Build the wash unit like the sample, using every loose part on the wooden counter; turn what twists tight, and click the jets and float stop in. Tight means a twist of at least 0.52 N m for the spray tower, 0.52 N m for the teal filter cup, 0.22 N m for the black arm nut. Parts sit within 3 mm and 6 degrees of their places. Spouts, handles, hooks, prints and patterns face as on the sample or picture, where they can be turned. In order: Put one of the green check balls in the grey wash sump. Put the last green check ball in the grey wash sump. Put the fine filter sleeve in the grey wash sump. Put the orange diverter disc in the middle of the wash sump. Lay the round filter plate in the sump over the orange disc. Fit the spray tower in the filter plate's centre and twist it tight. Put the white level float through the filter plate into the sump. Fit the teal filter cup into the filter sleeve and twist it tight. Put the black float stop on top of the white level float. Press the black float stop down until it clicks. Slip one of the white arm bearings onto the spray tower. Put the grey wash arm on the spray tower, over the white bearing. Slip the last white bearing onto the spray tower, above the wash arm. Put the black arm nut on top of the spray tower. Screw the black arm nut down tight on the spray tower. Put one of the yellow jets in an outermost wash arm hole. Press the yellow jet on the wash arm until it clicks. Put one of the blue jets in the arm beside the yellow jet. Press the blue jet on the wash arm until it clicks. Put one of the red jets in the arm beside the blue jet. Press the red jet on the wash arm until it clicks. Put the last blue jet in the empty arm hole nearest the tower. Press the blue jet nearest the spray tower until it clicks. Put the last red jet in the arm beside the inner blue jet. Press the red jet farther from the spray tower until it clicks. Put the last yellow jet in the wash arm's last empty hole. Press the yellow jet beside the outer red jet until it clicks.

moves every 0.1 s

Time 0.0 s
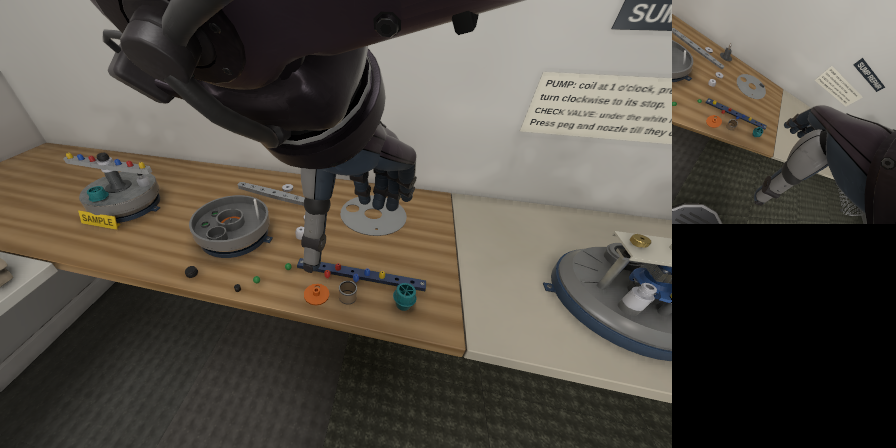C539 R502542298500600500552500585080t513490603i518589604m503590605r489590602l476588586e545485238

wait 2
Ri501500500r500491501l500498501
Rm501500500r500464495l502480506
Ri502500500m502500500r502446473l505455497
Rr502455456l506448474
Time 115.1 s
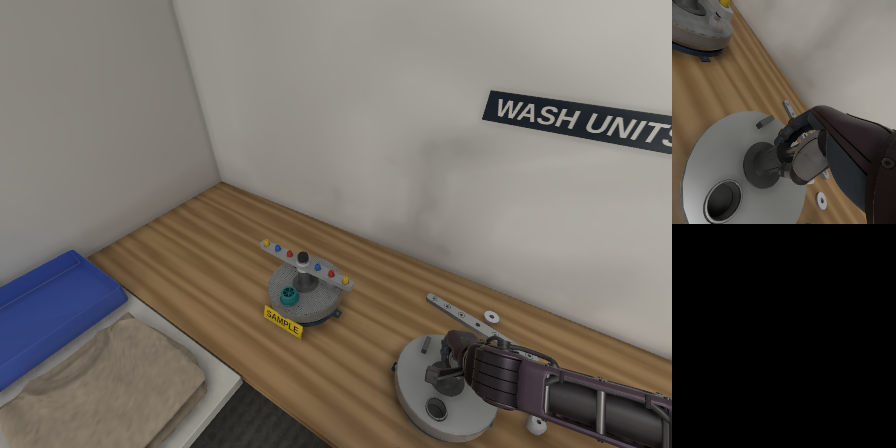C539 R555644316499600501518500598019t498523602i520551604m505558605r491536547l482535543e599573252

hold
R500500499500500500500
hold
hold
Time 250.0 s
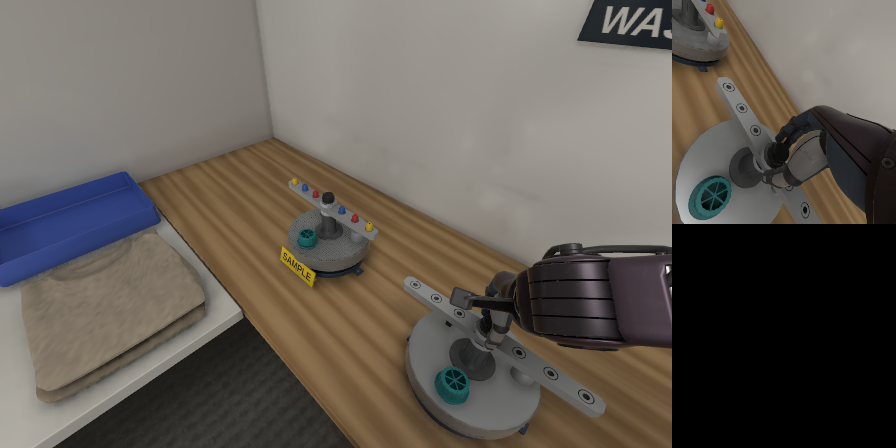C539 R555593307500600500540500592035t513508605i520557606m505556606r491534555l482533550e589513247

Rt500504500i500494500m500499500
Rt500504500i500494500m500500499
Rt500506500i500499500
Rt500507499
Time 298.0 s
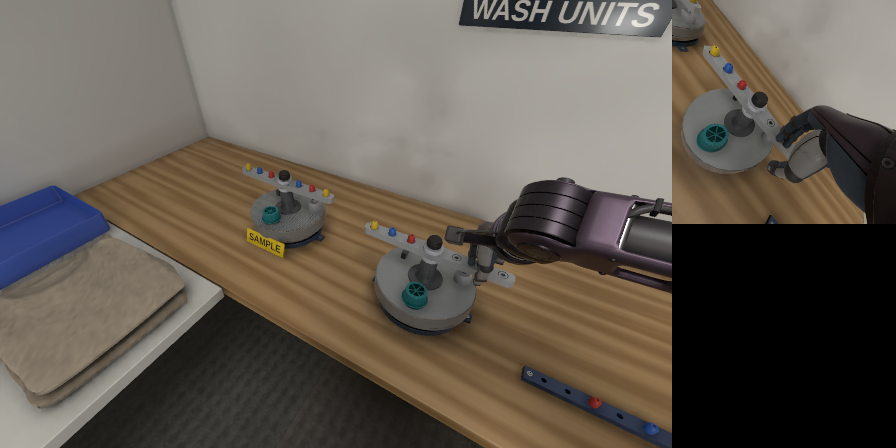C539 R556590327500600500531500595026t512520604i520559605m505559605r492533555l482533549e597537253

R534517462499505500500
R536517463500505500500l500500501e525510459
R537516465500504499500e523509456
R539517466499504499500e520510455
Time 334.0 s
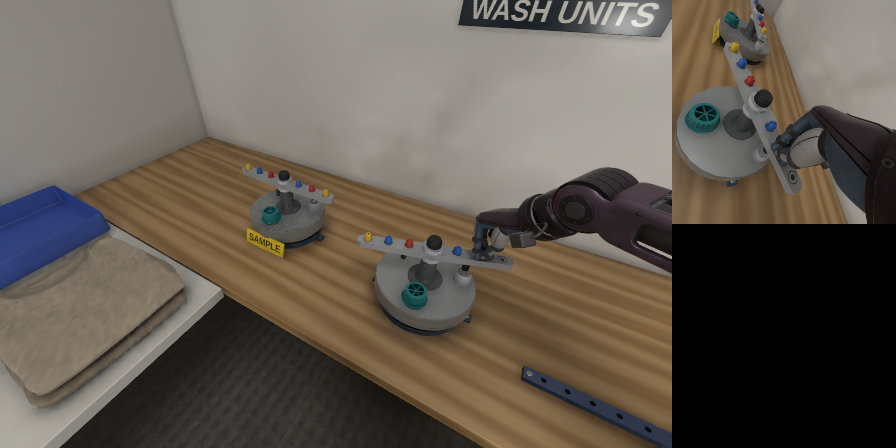C539 R565594341500600500468500595000t513540602i520543606m504531599r492536547l482535543e596545257

Rt502512495
hold
Ri498490496
Rt501511495i498490496m501503503
Rt501507497i498492497m501505504r499500499
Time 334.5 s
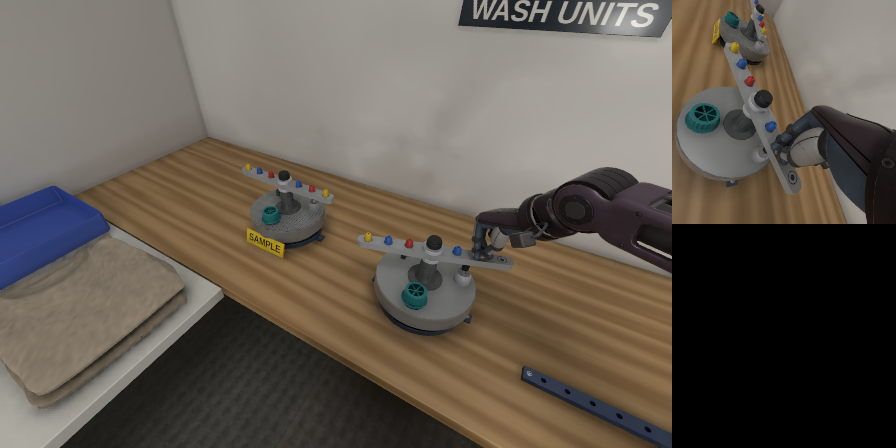C539 R565594341500600500468500595000t513541603i521543606m504532599r492536547l482535543e596545257

Rt499498500i499497499m501508505l500500499
Rt499497500i499498499m500508505r500499501l500499501
Rr500499503l501499503
Rt499499500i499497499r500499504
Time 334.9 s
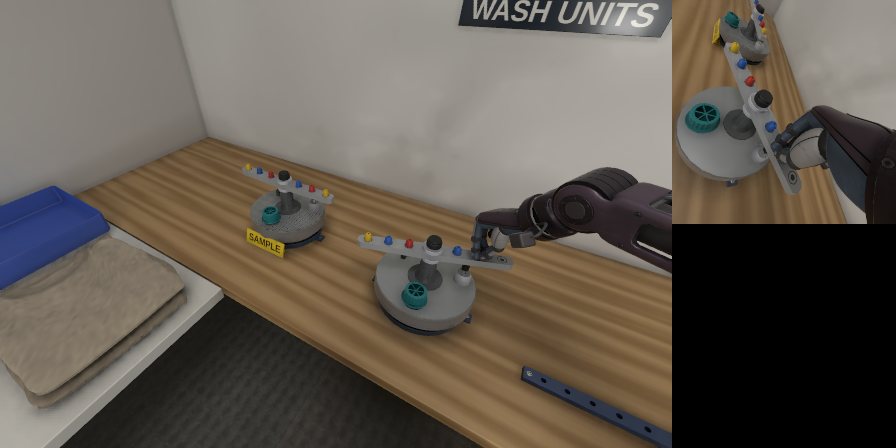C539 R565595341500600500468500595000t514539602i521544606m504534601r492535548l482534544e596545257

R499498500
R499493500
R499490500
R498489499
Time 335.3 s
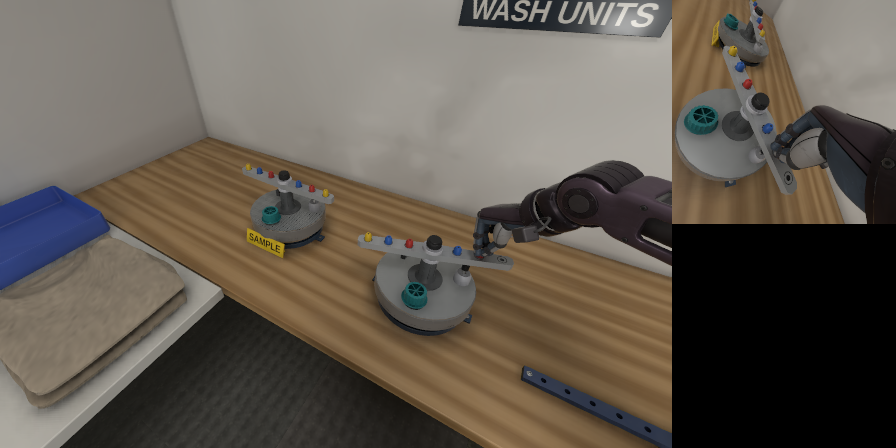C539 R565592341500600500468500595000t514539603i521544606m504535602r491535550l482534545e596544257

R498492499
Rl500499501
R499498503t498498500i499498500m499506503r500499501
R499499507t498492501i500503501m500511504r500500502l500500501
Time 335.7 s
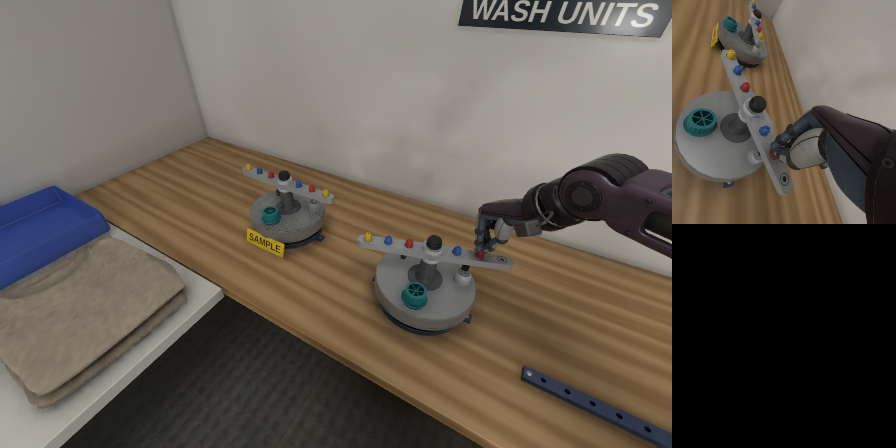C539 R565590341500600500468500595000t514539603i521544606m504536602r491535551l482533546e596543257

R498500510t498486501i500510500m500517503l500500502
R498501512t498485501m499517503r500500502l500500503
R499501512i500512501m500510501l500500502
R499500512t500495500i500505499m501504500r500500502
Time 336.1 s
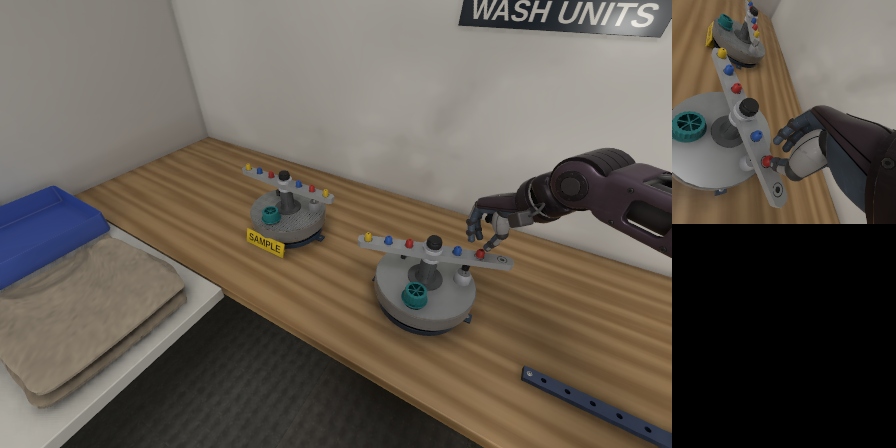C539 R565591346500600500468500595016t511525604i521553606m503553606r491535553l482533549e593545261

R499499509t501499501l501500501
Ri499499499
R498500501t501501501i499499500m501500500
Ri499499500r500499501l500499501
hold
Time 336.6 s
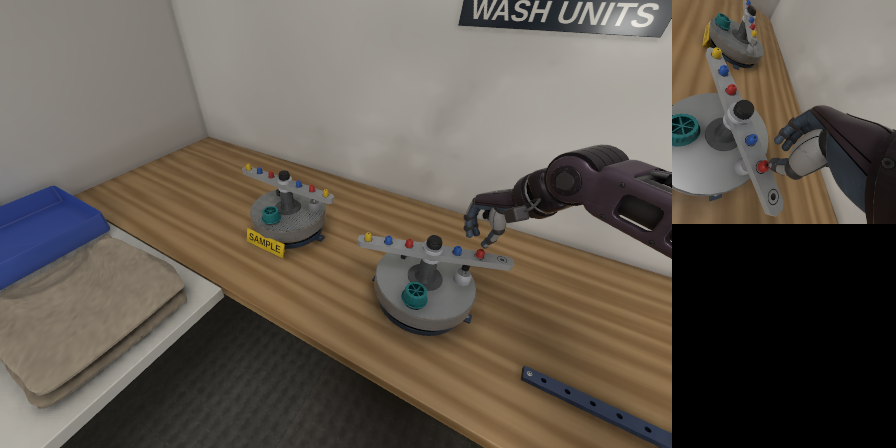C539 R565591348500600500468500595017t512524605i520554606m505554605r491534555l482533550e591545263

hold
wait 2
R499503500
R500506500e500501500
R500508500e500501500
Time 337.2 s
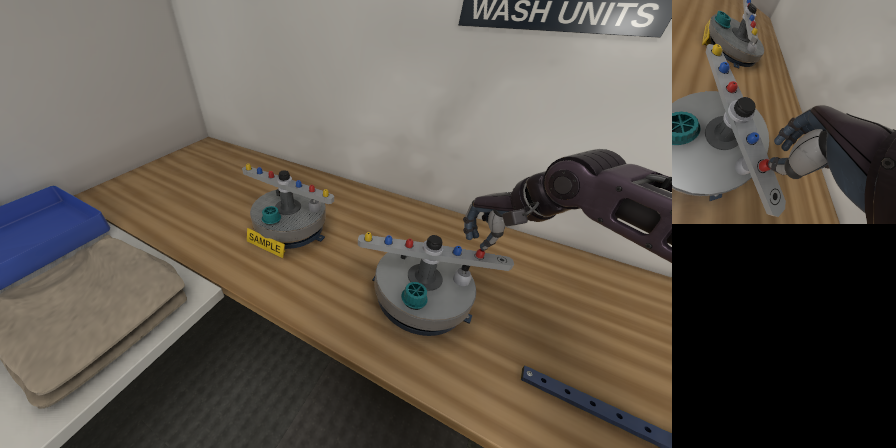C539 R565592348500600500468500595017t513524605i520554605m505554605r491534555l482532550e591546263

R500508499
R500509499
R500511499
R499514500
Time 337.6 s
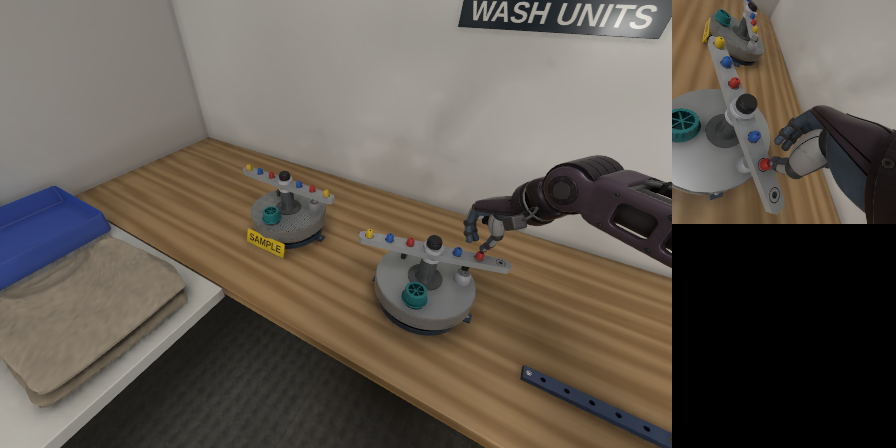C539 R566594349500600501468499595015t512526604i520554605m505554605r491534555l482532550e592547263

R499517501
R500517501
Rt502497501
Rt502496501
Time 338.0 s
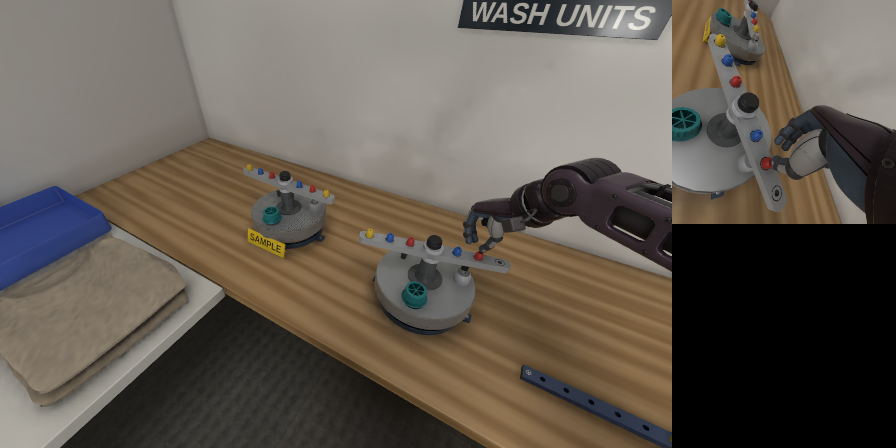C539 R566594349500600501468500595014t511528603i520554605m505554605r491534555l482532550e592547264

Rt502495502
Rt503494502
hold
Rt503493503
Rt504492503
hold
R500509501t504491503
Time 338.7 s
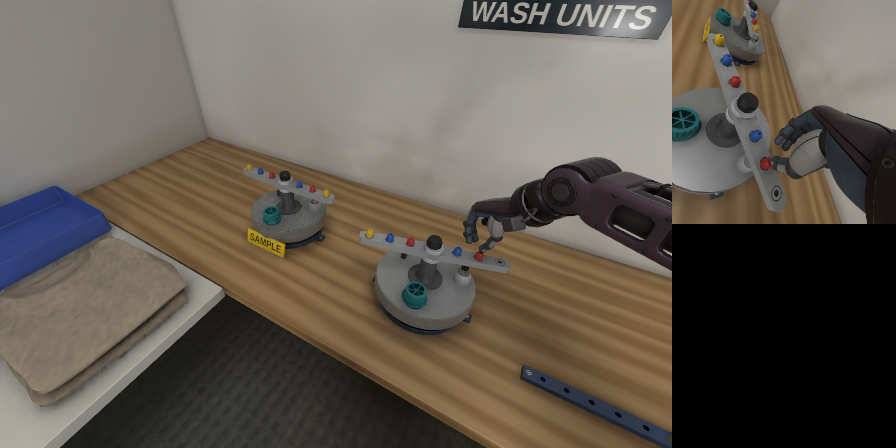C539 R566594349500600500468500595014t512527604i520554605m505554605r491534555l482532550e592547264

R500497501
R502482499500503500500t504490503
R505468494500508500500
R513466482501513500500t499500499e511473481
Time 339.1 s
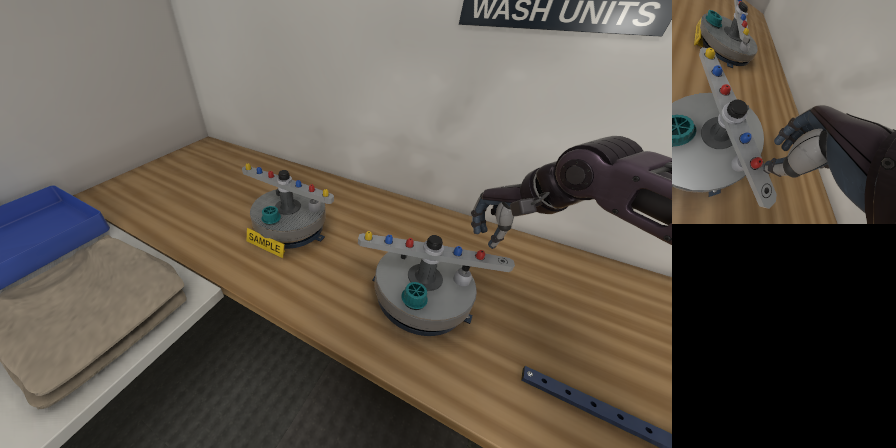C539 R567586346500600500475500597024t516518607i520554605m505554605r491534555l482532550e592543261

R523479470501516500500t497505498e520476468
R532497462500516500500t497506498e526486460
R535511459500515500500t498504499e527497458
R535519460500514500500t499498500i500505500m500505500e525504459
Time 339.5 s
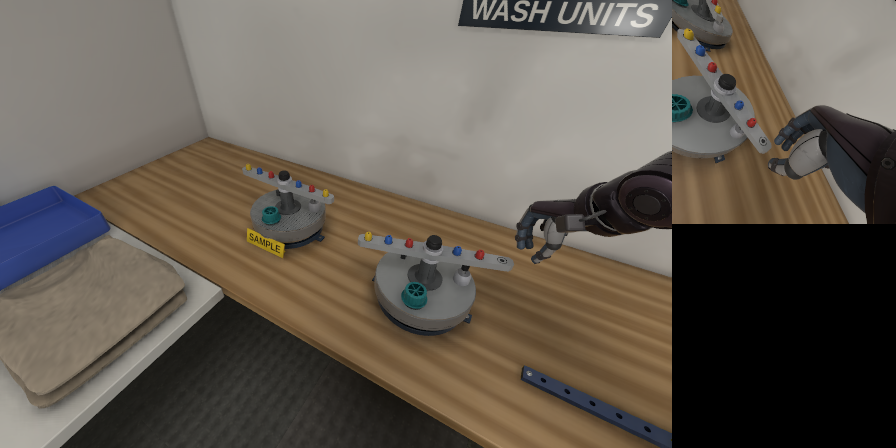C539 R579585334500600501494499600018t513523605i520554605m505554605r491534555l482532550e601537247

R534522460499513500500e522507459
R534522460499512500500e519509460
R534523460499512500500e517511459
R534523460500512500500e514512460
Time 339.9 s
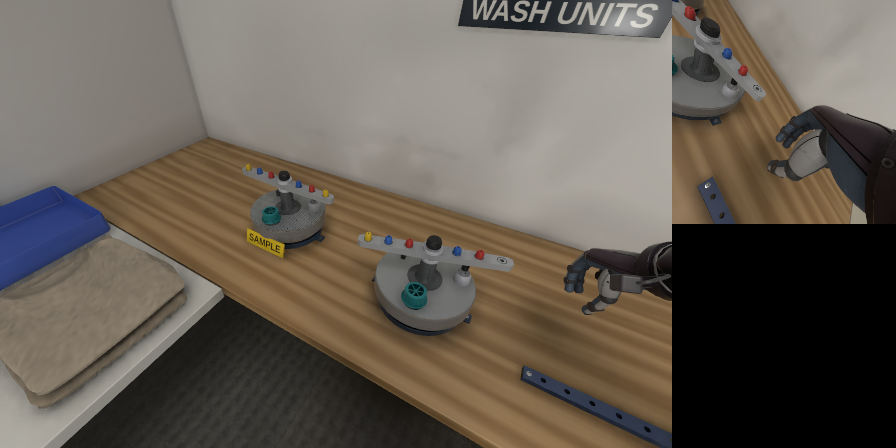C539 R593594318500600500512500599025t512521605i520559606m506559605r491534555l482532550e609540230

R534523460500512500500
R534522460499513500500
R535523460499513500500
R534523460499512500500
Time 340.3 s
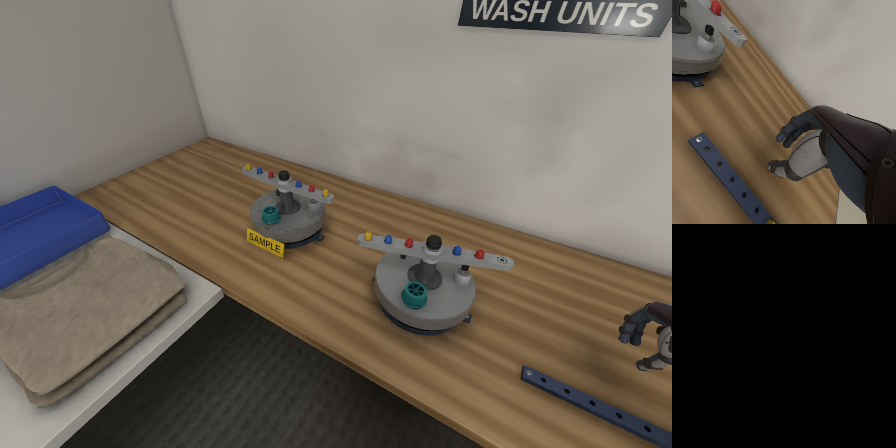C539 R609604299500600500532500595026t512521605i520559606m506559605r491534555l482532550e613546214

R534523461500512499500
R533525462500513499500
R531528464500513500500e498511470
R524529472499511500500
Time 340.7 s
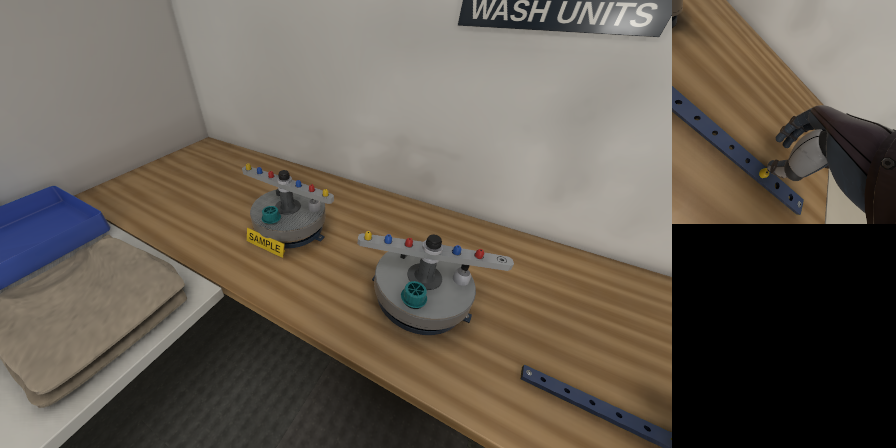C539 R621614286500600500546500589026t512521605i520559606m506559605r491534555l482532550e613552200

R513527485500507500500
R504521494500504500500
R500510499
R499502500
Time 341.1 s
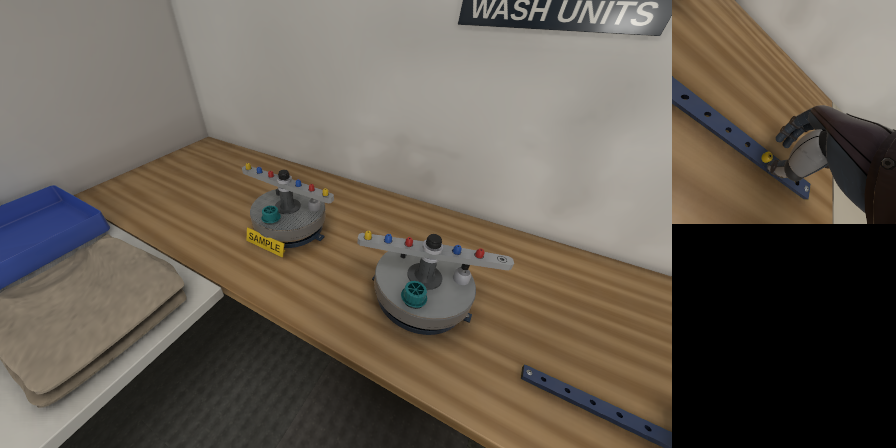C539 R625622282499600500552500585026t512521605i520559606m506559605r491534555l482532550e613555198

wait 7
R500499501
hold
hold
hold
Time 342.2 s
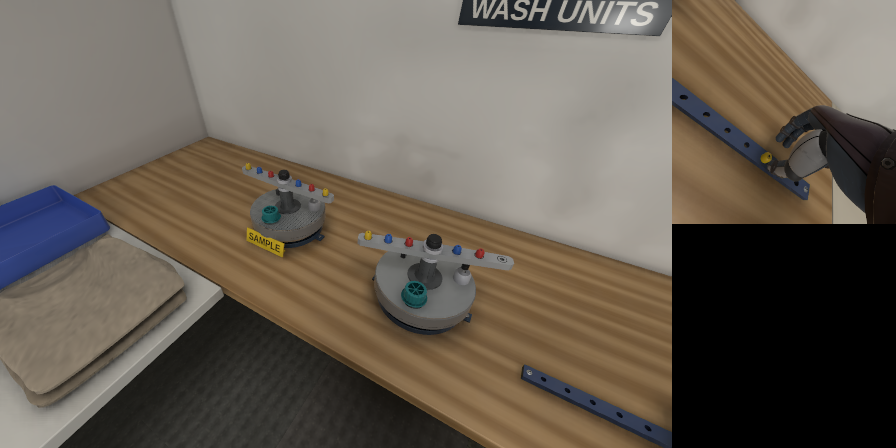C539 R625621282500600500552500585026t512521605i520559606m506559605r491534555l482532550e613554198

R499508500
R499516501
R499519501
R499516500t500508500i500494500m500495500
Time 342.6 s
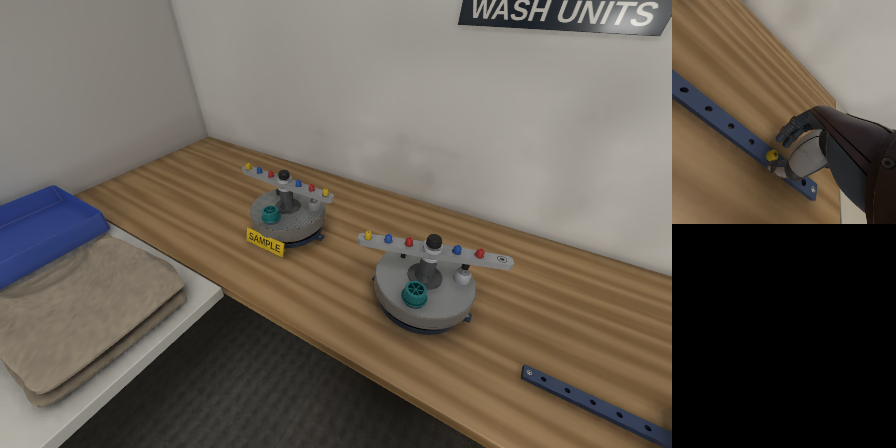C539 R625626282499600500552500585026t512521605i520559606m506559605r491534555l482532550e614556199

R499510500
R499503500500499499500i500494500m500495500
Rt500507500i500494500m500495500
R499499500500500500500t500506500i500494500m500495500
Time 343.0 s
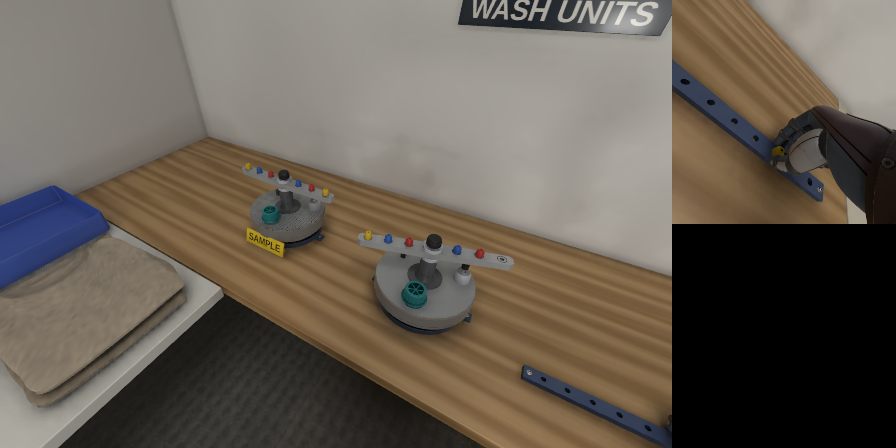C539 R625629282500600500551500586012t512528605i520552606m506553605r491534555l482532550e614557200

R499500500500501500500t500501499i500494500m500495500
Ri500498500m500495500
Rt501510497i499497499m500498499
Rt502518495i499495498m499497498r500500498l501501498
